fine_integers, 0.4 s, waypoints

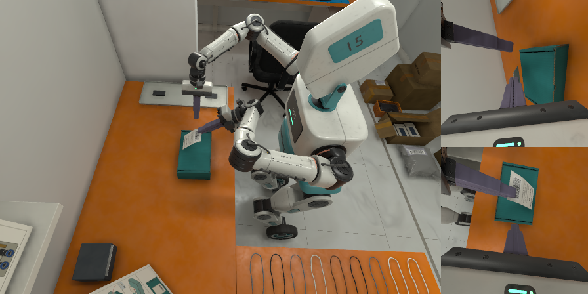R 531 -132 911, 3 31 -95, 100 0 3, 0. L 505 -40 922, 85 7 -53, -53 0 -85, 0. Base. Camera 461 603 1793, -4 -54 -84, -100 -1 5
53120,-13217,91094,-20645,-20648,-3580,0,50527,-4032,92175,-16216,15546,-8221,23,0,0,0

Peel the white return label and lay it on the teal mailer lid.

53121,-13173,91130,-20645,-20648,-3585,39,50533,-3823,89351,-16183,15692,-8479,16,-3,-12,-5
